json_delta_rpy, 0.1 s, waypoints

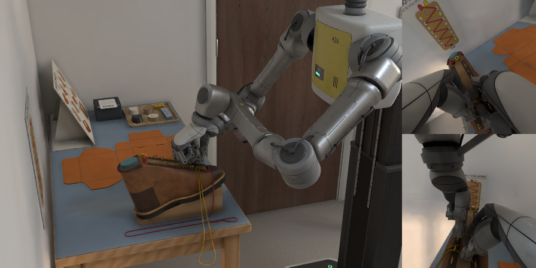R 591 -5 178, 42 51 -75, 91 -19 38, 4, tips 17 36 122, 19 65 124, 7 47 80, -11 43 71. L 594 14 185, -20 -9 -98, -98 0 20, 0, tips 18 -43 122, 19 -57 124, 7 -48 70, -11 -46 62. Base. Camera 941 1406 935, -24 -88 -41, -96 27 -2

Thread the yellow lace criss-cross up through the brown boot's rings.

{"right": {"position": {"x": 0.0, "y": 0.1, "z": 0.3}, "rotation": {"roll": -0.4, "pitch": -0.3, "yaw": 0.7}, "grip": 0.00, "thumb": {"thumb_x": 1.2, "thumb_y": 5.2, "thumb_z": 0.1}, "index": {"index_x": 1.3, "index_y": -7.6, "index_z": -0.6}, "middle": {"middle_x": -0.1, "middle_y": 0.4, "middle_z": -0.5}, "ring": {"ring_x": 0.0, "ring_y": 0.0, "ring_z": 0.1}}, "left": {"position": {"x": 0.2, "y": -0.8, "z": 0.3}, "thumb": {"thumb_x": 0.1, "thumb_y": -4.5, "thumb_z": -2.1}, "index": {"index_x": 0.4, "index_y": 2.9, "index_z": -1.1}, "middle": {"middle_x": 0.0, "middle_y": -0.1, "middle_z": 0.2}, "ring": {"ring_x": 0.0, "ring_y": 0.0, "ring_z": 0.1}}, "base": {"forward": -0.4, "left": -0.1, "turn_left": 0.0}}
